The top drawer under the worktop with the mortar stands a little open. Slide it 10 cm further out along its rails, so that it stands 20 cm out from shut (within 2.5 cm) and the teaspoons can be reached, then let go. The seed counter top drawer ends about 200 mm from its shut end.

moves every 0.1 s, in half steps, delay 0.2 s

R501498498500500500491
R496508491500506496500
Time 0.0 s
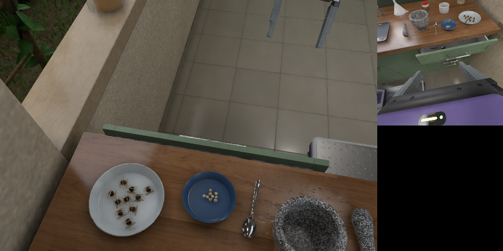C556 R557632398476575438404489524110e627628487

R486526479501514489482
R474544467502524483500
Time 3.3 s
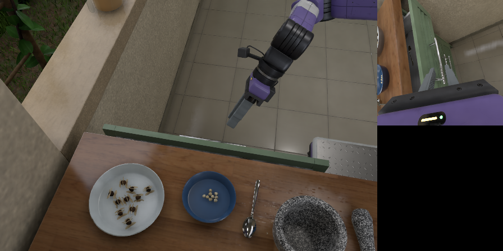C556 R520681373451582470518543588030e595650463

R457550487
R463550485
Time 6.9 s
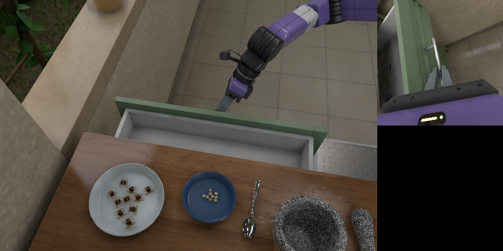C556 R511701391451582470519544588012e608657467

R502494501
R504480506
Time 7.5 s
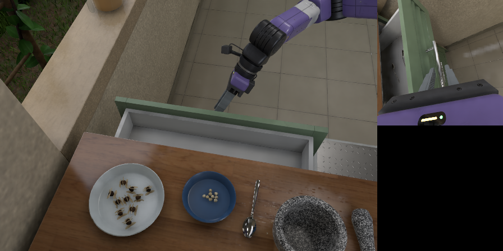C556 R512695394451582470518543588030e609655469

R526412533501500498540
R521430524499500497540
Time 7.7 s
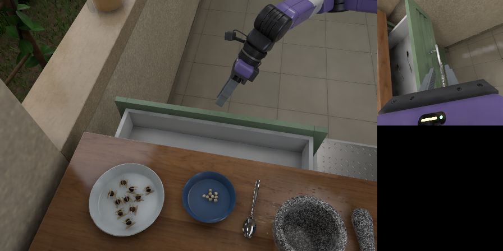C556 R514685398450582470518543588030e610650472

R514450516498500499540
R507472508500500500540
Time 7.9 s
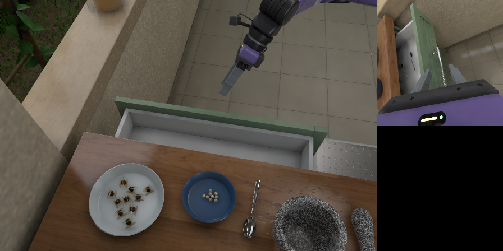C556 R517676401451582471519543588064e611644476

hold
hold
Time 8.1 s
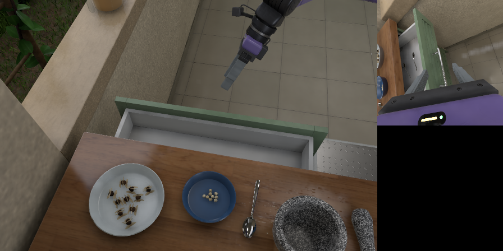C556 R518672403451582470519544588084e612641478

hold
hold
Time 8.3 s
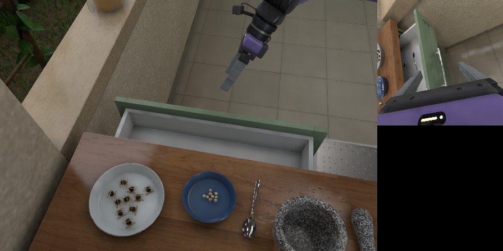C556 R518671403451582470519543588110e612641478

hold
hold
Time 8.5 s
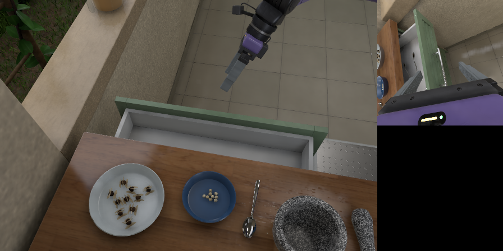C556 R518672403451582470519543588110e612641478

hold
hold
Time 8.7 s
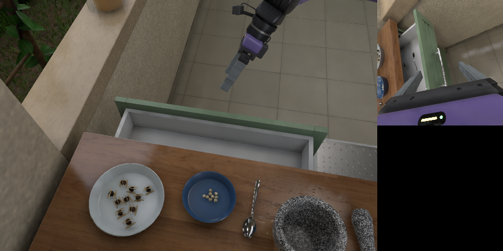C556 R518672403451582470519543588110e612641478

hold
hold
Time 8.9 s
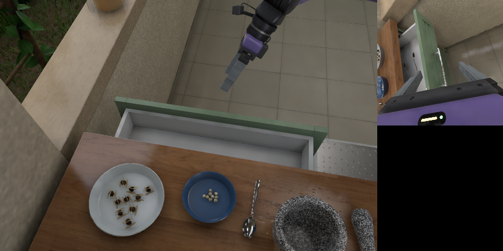C556 R518672403451582470519543588110e612641478

hold
hold
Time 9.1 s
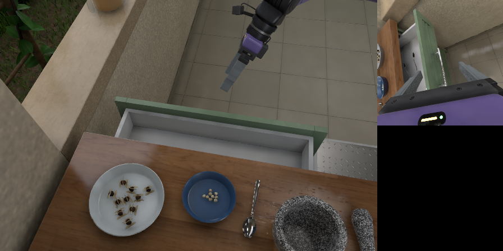C556 R518672403451582470519543588110e612641478

done
